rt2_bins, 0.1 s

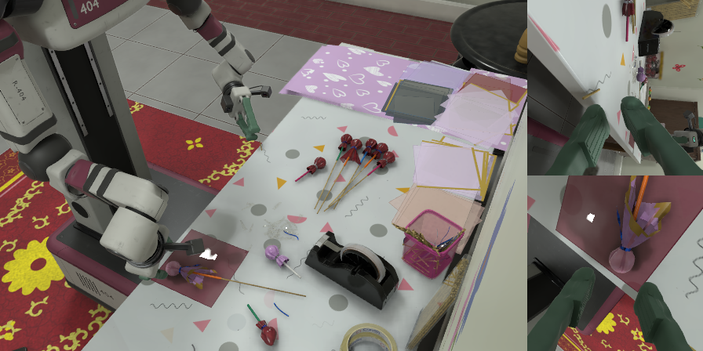R 270 -185 76, -26 38 -89, 22 -87 -44, 37. L 183 257 30, 76 -60 -25, 33 3 94, 13. Camera 769 -533 813, -42 59 -69, 85 52 -7

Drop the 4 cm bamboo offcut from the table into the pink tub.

0 128 128 128 128 128 128 161 127 129 126 122 135 146 222
